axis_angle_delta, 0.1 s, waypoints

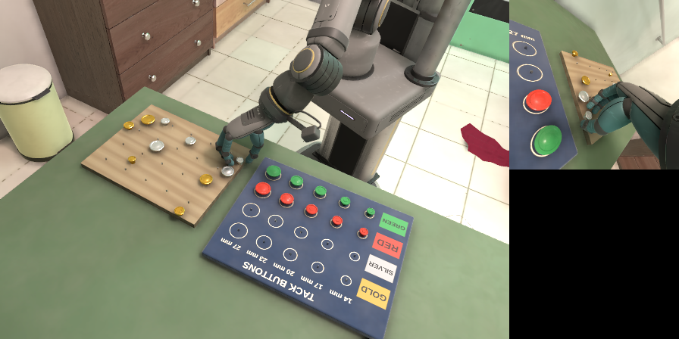R 533 116 26, 3 -2 -100, 81 -59 4, 21, tips 13 22 105, 20 56 106, 5 56 105. Base. Camera 863 470 553, -48 -45 -75, -74 66 7

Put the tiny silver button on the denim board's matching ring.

position: 0.0 0.0 0.1; rotation: -0.20 0.26 0.95 0.6; gripper: 1.1; thumb: 0.0 0.6 0.0; index: 0.0 -0.6 0.0; middle: 0.0 -0.5 0.0
base: -0.1 0.0 0.0
